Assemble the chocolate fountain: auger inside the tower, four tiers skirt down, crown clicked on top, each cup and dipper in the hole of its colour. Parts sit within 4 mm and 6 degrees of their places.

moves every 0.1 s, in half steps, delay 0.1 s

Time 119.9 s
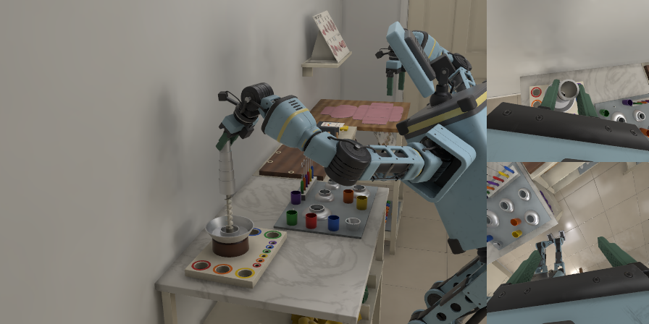C519 R643620790499600500559501580110e709602809 L473625647451578540564502576032e557618588

L499564498
L499578498
L501584498
L501580498
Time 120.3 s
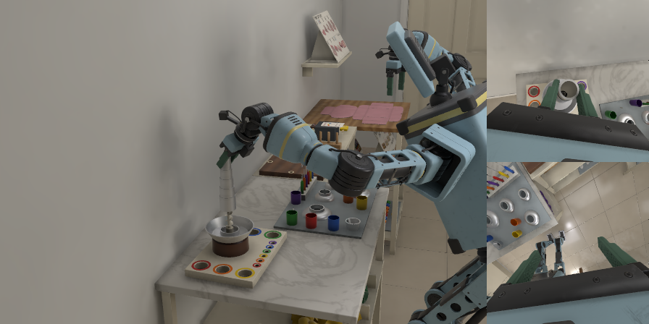C519 R643619790499600500559501580110e709602809 L473640647451578540565502576032e558624583

L499570498
L500556500
L502532499
hold
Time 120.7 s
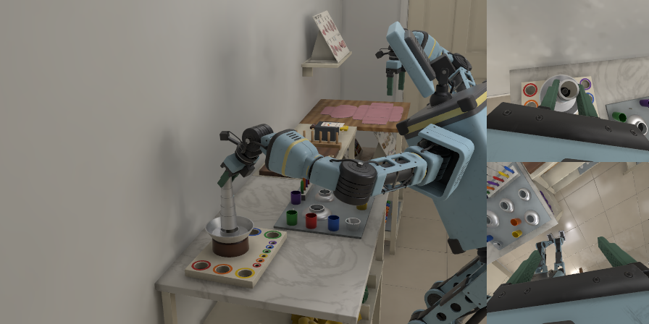C519 R643619790499600500559501580110e709602809 L473654647451578540565502576032e560629580

hold
L500498500
hold
hold
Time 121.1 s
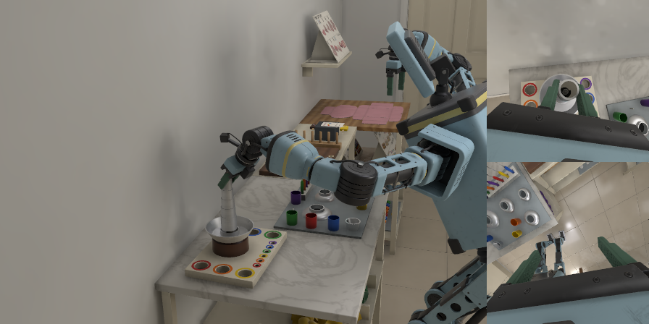C519 R644619790499600500559501580110e709602809 L473655646451578540565502576032e561630580

L502500501
L503502503
L502508501
L500516500
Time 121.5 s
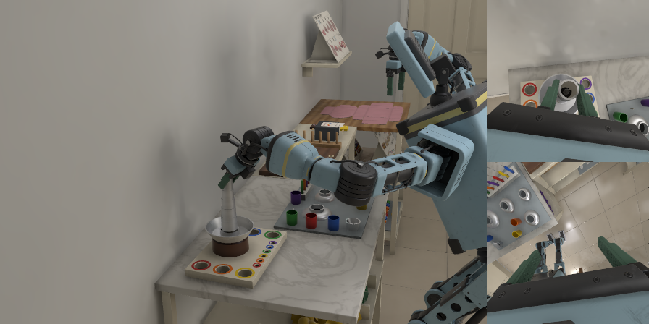C519 R643619790499600500559501580110e709602809 L473655647451578540565502576032e561630580

L500520500
L500520500
L499512498
hold
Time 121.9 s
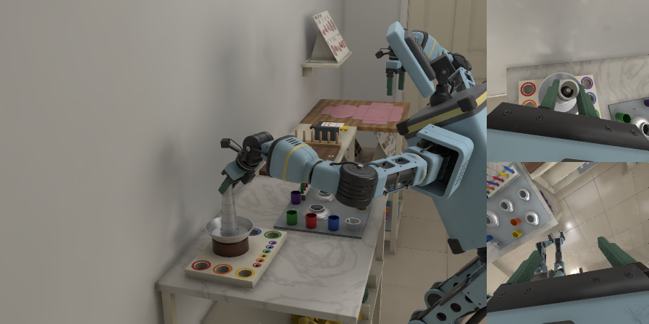C519 R643619790499600500559501580110e709602809 L473660647451578540565502576032e561631579

L500500500
hold
L500502500500498500537
hold
L500502500500500500500
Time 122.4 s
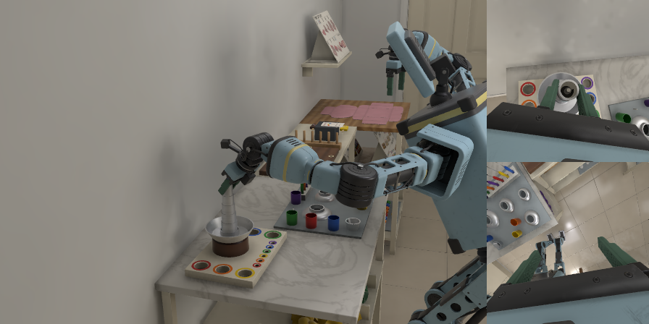C519 R644619790499600500559501580110e709602809 L473660647451578540564502577041e561631579

L500500500
hold
hold
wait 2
L522492483
